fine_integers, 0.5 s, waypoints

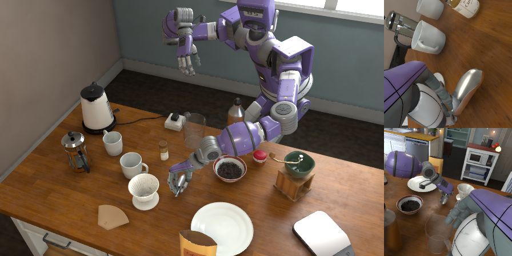R 411 -11 301, -26 34 -91, 79 61 0, 60, tips 15 9 124, 21 84 126, 4 85 126, -12 84 122. L 687 331 38, 34 32 -88, -59 80 6, 3, tips 15 -37 124, 21 -55 126, 4 -55 125, -12 -49 122. Camera 1068 1094 1121, -37 -64 -67, -86 50 -1
41070,-1121,30090,-12033,-24599,-2710,5979,1483,942,12419,2079,8378,12580,376,8465,12556,-1242,8440,12194,68713,33060,3794,-8251,25563,2800,299,1508,-3685,12388,2056,-5496,12605,383,-5472,12497,-1245,-4860,12181

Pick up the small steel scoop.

41081,-1138,30073,-12039,-24582,-2761,5973,1490,973,12421,2078,8373,12578,381,8431,12560,-1236,8371,12178,67153,30354,2033,-8743,25001,2395,0,1701,-4749,12051,1991,-4515,12230,383,-5127,12349,-1246,-4853,12181
